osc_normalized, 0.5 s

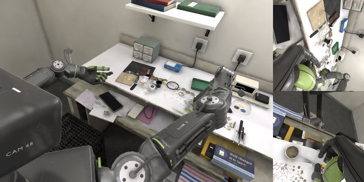R 317 -658 930, 6 -9 -99, -43 90 -11, 5, tips 17 33 106, 18 62 107, 6 43 74, -10 40 66, -21 39 60. L 545 -233 1079, -32 -91 27, -34 38 86, 13, tips 15 -27 125, 15 -67 126, 6 -44 74, -10 -40 66, -21 -39 59. Camera -110 -171 1544, 71 -23 -67, -25 -97 7

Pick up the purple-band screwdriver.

[0.030, -0.005, -0.116, 0.002, 0.001, 0.028, 0.90, 0.000, 0.000, 0.000, 0.000, 0.000, 0.000, 0.000, 0.000, 0.000, 0.000, 0.000, 0.000, 0.000, 0.000, 0.000, 0.002, 0.001, -0.001, 0.000, 0.000, 0.000, 0.73, 0.000, 0.000, 0.000, 0.000, 0.000, 0.000, 0.000, 0.000, 0.000, 0.000, 0.000, 0.000, 0.000, 0.000, 0.000]
